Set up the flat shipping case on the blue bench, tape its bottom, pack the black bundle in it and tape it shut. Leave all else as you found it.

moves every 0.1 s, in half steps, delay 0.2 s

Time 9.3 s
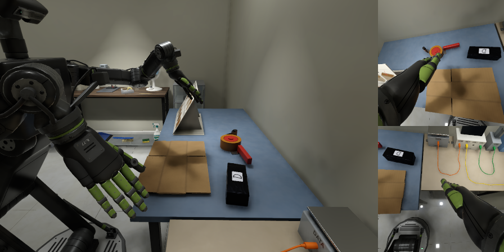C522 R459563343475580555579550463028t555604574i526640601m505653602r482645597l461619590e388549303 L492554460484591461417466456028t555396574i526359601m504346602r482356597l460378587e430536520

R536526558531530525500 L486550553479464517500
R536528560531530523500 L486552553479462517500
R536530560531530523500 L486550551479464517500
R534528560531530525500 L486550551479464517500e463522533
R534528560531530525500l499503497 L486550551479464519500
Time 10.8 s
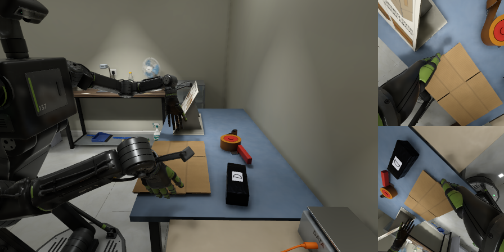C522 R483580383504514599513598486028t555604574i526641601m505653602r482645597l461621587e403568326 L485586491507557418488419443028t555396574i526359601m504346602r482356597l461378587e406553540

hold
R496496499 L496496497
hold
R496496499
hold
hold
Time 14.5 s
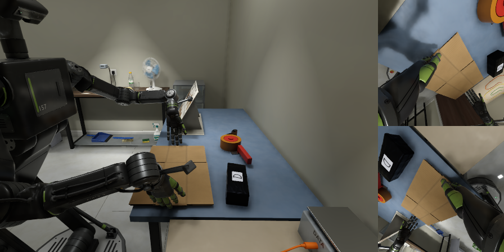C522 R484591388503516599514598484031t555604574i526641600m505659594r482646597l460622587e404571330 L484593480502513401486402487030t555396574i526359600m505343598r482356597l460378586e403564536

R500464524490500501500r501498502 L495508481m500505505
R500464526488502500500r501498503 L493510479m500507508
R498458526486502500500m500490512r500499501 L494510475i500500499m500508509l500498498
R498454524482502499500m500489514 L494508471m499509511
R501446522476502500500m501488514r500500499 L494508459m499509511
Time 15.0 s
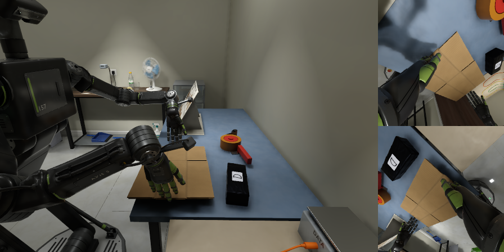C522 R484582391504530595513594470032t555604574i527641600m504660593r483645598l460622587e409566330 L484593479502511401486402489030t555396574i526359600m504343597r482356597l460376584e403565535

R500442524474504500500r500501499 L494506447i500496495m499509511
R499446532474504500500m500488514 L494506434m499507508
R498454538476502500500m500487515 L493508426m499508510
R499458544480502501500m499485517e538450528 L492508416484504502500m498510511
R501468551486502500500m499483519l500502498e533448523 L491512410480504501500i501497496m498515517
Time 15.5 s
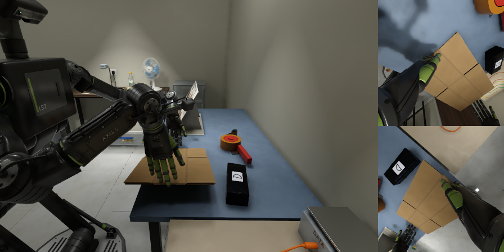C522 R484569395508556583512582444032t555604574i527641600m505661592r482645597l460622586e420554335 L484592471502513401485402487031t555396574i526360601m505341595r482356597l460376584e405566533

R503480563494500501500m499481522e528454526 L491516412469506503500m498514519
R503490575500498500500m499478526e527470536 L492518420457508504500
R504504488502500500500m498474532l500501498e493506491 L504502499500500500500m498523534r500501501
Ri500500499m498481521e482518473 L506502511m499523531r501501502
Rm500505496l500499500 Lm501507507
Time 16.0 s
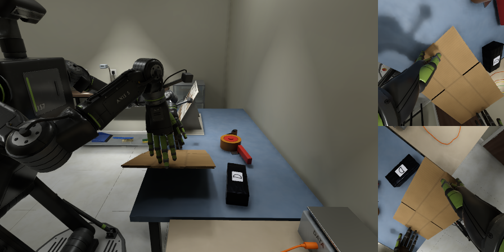C522 R484563408509569572512571430027t555604574i527641600m505650605r482645597l460624584e426544340 L483593458501513401486402487030t555396574i527360601m504343597r482355597l460376584e408566530

Rm501509492l500499501 Lm501496496
Ri500504495m501509491 Lm501492492
hold
Rm500503497
Lm500499499
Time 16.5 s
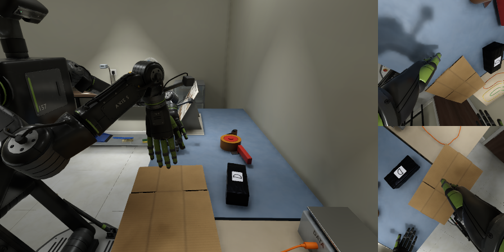C522 R485564400510568573510572431027t555604574i526640602m505651604r482645597l460623585e424544337 L485591462503516401484403484027t555396574i527359601m504348604r483355598l460376584e407566531

hold
hold
R495512455514498498500 L493488495498500500500
R491526410529496498500 L491482491496502501500
R490532389532496501500 L492478487496502501500
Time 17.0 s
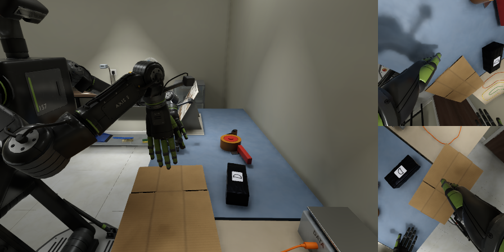C522 R485564400510567574511573433028t555604574i526640601m505654602r482645597l460623585e422546334 L485591462503515401485402485028t555396574i527359601m504347602r483355598l460376584e407566531

R490530389532496501500 L492478485496502501500
R491530394533494499500 L494478489494502501500
R493530398533494499500 L493480491
R493530398531496498500 L493480491494502499500
R491530398531496498500 L493480491494502501500
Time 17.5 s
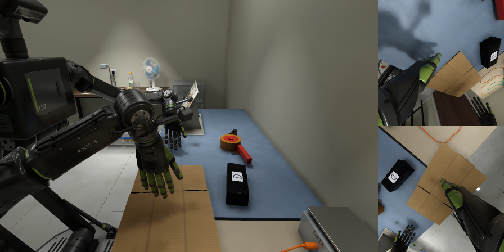C522 R483572371506541591513590458028t555604574i526641601m505654602r482645597l460623585e405554317 L484586459502510401486402490028t555396574i527359601m504347602r483355598l460376584e407566531

R491530396533496499500 L492480489494502501500
R492528406530496500500 L491480491
R494516443518498499500 L495488495498500500500
R496504483 L498494500
hold
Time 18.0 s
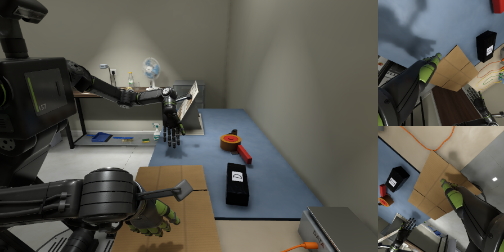C522 R482580345503514599513598486028t555604574i526641601m505654602r482645597l460623585e400556314 L482581456500506400486401494028t555396574i527359601m504347602r483355598l460376584e407566531

hold
hold
hold
R500498502
L498500502
L497498504
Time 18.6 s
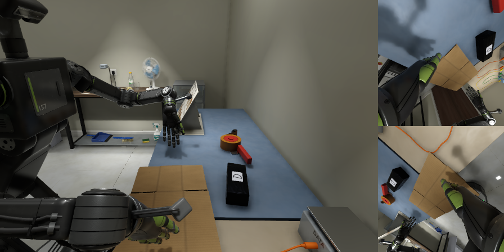C522 R482580344503513599514598487028t555604574i526641601m505654602r482645597l460623585e400556314 L482581456500506400486401494028t555396574i527359601m504347602r483355598l460376584e407566531

hold
L498498502
hold
B501496502
B503485507
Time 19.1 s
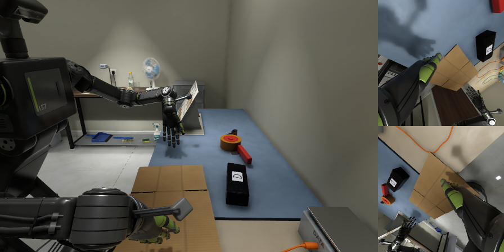C522 R482580344503513599514598487029t555604574i526641601m505654602r482645597l460623585e400556314 L482581456501506400486401494028t555396574i527359600m504347602r483355598l460376584e407566531

B505471513
B507460518
B508458519
B507463516
B505474511
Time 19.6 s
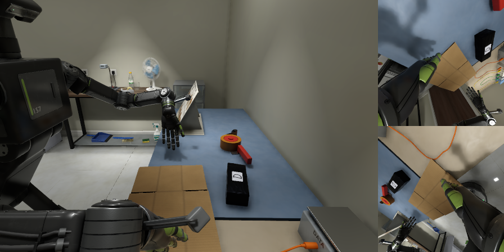C522 R488581335498513599515598488029t555604574i526641600m505654602r482645597l460623585e408556301 L483581446505506400486401493028t555396574i527359600m504347602r483355598l460376584e405566518

hold
hold
hold
hold
R500502492
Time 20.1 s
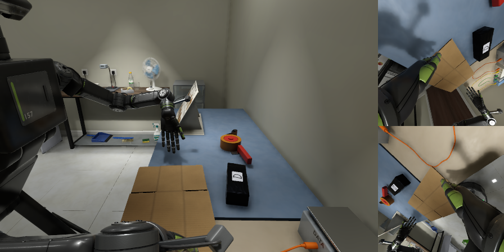C522 R490580333496514599515598487029t555604574i526641600m505654602r482645597l460623585e411556296 L483581445508505400486401494028t555396574i527359600m504347602r483355598l460376584e403566513

hold
hold
hold
hold
hold
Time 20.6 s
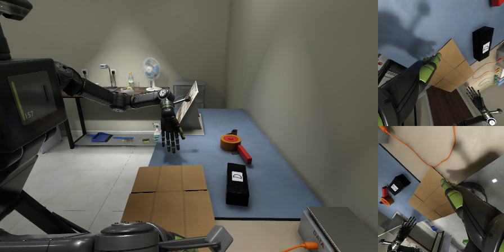C522 R491580332496513599515598488029t555604574i526641600m505654602r482645597l460623585e412556296 L483581443507506400486401493028t555396574i527359600m504347602r483355598l460376584e403566512

R489532502 L493530492
R485562503498500502500 L489558483
R487556503 L491554486
R494534501 L495532497498500500500
R498526502 L498524502
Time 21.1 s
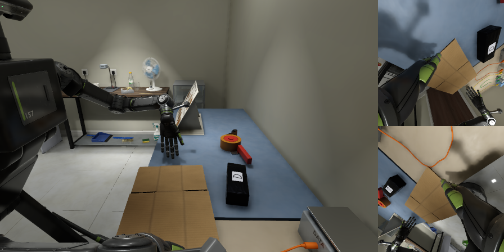C522 R489590332496514599514598487029t555604574i526641600m505654602r482645597l460623585e409560297 L482590441507506400486401493028t555396574i527359600m504347602r483355598l460376584e402569511

R498522502 L500520502
R498512502 L498512500
hold
hold
Rm499501498
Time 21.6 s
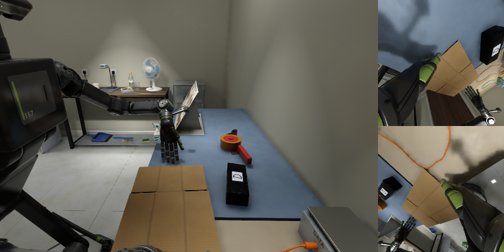C522 R488594332496515599515598486028t555604574i526641600m505652604r482645597l460623585e410561298 L482594441507506400486401493027t555396574i527359600m505350606r483355598l460376584e401571510

R499502504 L498504498m499496495
R499498516 L499500487
R497492530m499503496 L497498475m499494494
R496490538 L499498467m499495494
R494490536 L499498467m499495493
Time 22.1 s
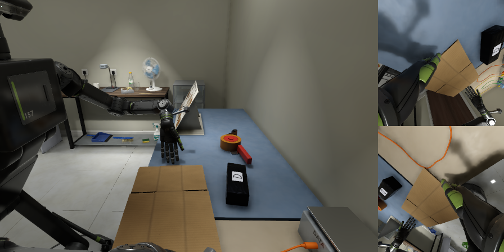C522 R489594335496515599514598486028t555604574i526641600m504652602r482645597l460623585e409562298 L482593438507506400486401493027t555396574i527359600m505349604r483355598l460376584e402571509

R496484530m500500501 L498500471m500495494
R498476528m500497504 L496504479m500497496
R497470530498500500500 L495508485m501498498
R497466530496500499500m500493510 L496512489m501500500
R499466533496500499500m501490513 Lm501500500
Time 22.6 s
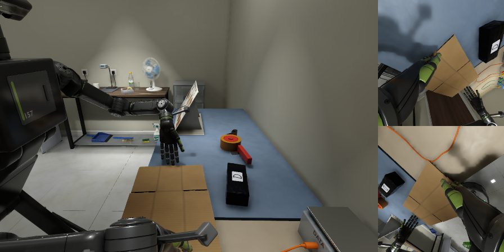C522 R488590342497518598515597483033t555604574i526641600m504661591r482645597l460623585e408562297 L483592433508508401486401491030t555396574i527359600m504343598r483355598l460376584e404571507

R499468534494500499500 L495512493m501501501
R498468536492500500500m500485520 L495512495m501501502
R497464540490500500500m500485520 L495510497
R496458546488502499500m500482523 L495510497m502501502
R497452553484502499500m500480525 L494510499i500500499m502499499
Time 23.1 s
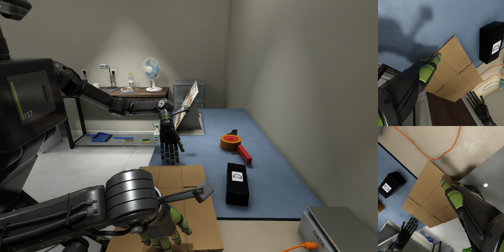C522 R488582347499531595515594469034t555604574i526641600m505663588r482645597l460623585e410559296 L483593434508510401486401489029t555396574i527359600m504345600r483355598l460376584e404571507

R496448565480502498500m500478526 L494508499m502501500
R495448577480502500500m499477526 L494508501i500500499m501500499
R495456587482500500500m499480524 L496508501i500496495m501499498
R494464595485500501500m498479524 Lm500501501
R493472599492500500500m498477526 L495508495
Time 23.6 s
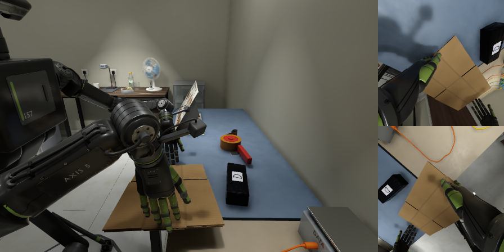C522 R488570359503556583515582444034t555604574i526641600m506663588r482645597l460623585e419552301 L483593436508509401486401490028t555396574i526361603m505345599r483355598l460376584e403571508

R494478603496500499500i500500499m498475530e541484548 L495510495m499502502
R493484605502498500500m498470537e536478543 L495510493485504501500m499504505
R493488609506496501500i500500499m497465543e533484546 L493510492482504500500m498506507
R494496611510496502500i501504495m497460551e529498553 L493510494477504501500m498507509
R498496585m500496504e522502548 L498502508478502499500m498503504
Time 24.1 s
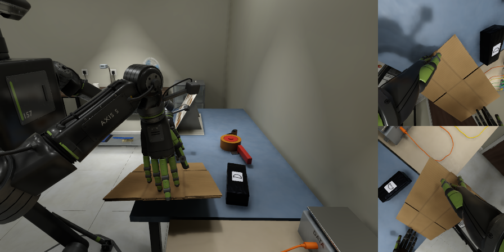C522 R486564381505568573515572432025t555604574i526639603m504648607r482645597l460623585e431544314 L482593436507508401486401491028t555396574i526360601m506348602r483355598l460376584e403571508

R492492574m501511491 L495498513476504499500
R489496569m501514489 L492498517474504498500m499499499
R491500570506500499500m501510491 L493500521470504497500m499497497
R494504572510500500500m501506493 L498500526466504497500m500496496
R495510571516498501500 L499502531464506496500
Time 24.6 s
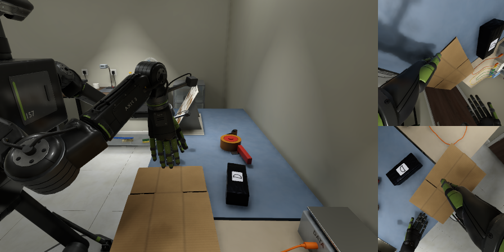C522 R485564403504565576515575435027t555604574i526640601m504650606r482645597l460623585e437544328 L482594441504486401486402513026t555396574i526360601m504350605r483355598l460376584e400575507

R494512556518498500500 L498506528468506497500m501497497
R496498509518498500500m500501499 L497502512486502499500m501497497
R498480461516498500500 L498496491508498502500m501497496
R500470433516498500500 L496492481520496500500
R500470426516498501500 L497494477524496501500
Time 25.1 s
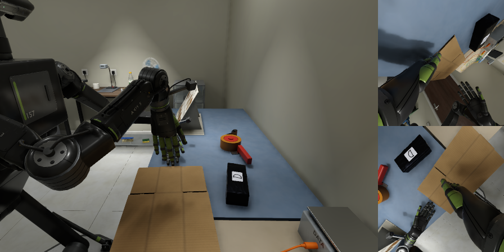C522 R485564411503553585515584447028t555604574i526640601m505653602r482645597l460623585e436549329 L482594446502469405485406530027t555396574i526359601m505348604r483355598l460376584e400578504

R500474426516496501500e476502441 L499496475530496503500m500497496
R502480427516496500500e472504441 L500498471534496503500m499497496
R503484423518496500500 L499498469536494502500m499495495
R499486428518498502500 L499498469534494501500m499494494
R499490457510498500500 L500500482520496500500
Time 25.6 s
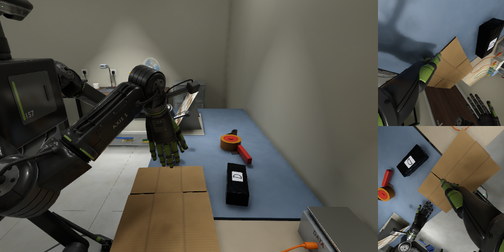C522 R485557391500539592516591462028t555604574i526641601m505653602r482645597l460623585e428551314 L482594438506496400486401503027t555396574i526359601m505350605r483355598l460376584e401573508

R499494485 L499502496m498495494
R498498502500500500500 Lm499495494
hold
R497500493 L496502501
R491510457506498501500 L487496501m499493491
